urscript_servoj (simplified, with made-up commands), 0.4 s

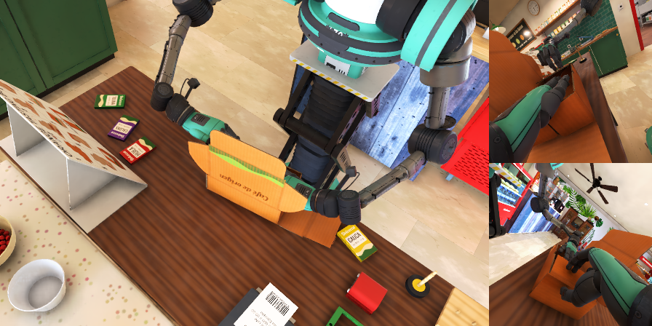R joints 50 48 -65 85 135 -64 -92, 424 -78 967, -8 52 -85, -14 84 53, 37, tips 16 22 123, 23 74 124, 6 75 124, -10 40 64, -22 39 58. L joints 7 25 -14 95 85 -73 -66, 393 82 890, -5 -44 -89, -24 88 -42, 29, tips 52 -105 74, 27 -144 96, 4 -153 102, -18 -145 97, -40 -125 83. Torso joints 359. Base. Camera 913 310 1750, -50 -34 -80, -63 78 6
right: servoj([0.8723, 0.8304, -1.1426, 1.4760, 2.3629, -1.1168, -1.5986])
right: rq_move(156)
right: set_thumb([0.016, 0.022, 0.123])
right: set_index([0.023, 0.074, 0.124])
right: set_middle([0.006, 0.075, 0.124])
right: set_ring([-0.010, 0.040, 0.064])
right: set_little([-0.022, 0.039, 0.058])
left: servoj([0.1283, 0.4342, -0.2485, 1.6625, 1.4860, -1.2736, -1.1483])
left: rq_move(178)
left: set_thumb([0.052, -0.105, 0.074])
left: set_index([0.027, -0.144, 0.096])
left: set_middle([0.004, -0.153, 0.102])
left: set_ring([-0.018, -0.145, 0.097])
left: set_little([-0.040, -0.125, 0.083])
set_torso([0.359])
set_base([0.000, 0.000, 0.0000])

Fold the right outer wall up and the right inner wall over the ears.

right: servoj([1.0479, 0.8117, -1.2976, 1.5918, 2.0232, -1.0624, -1.2839])
right: rq_move(227)
right: set_thumb([0.016, 0.030, 0.123])
right: set_index([0.023, 0.068, 0.125])
right: set_middle([0.006, 0.070, 0.124])
right: set_ring([-0.010, 0.041, 0.060])
right: set_little([-0.021, 0.040, 0.056])
left: servoj([0.1235, 0.4218, -0.2478, 1.6245, 1.5022, -1.2744, -1.1841])
left: rq_move(179)
left: set_thumb([0.053, -0.104, 0.074])
left: set_little([-0.041, -0.125, 0.083])
set_base([0.000, 0.000, 0.0001])
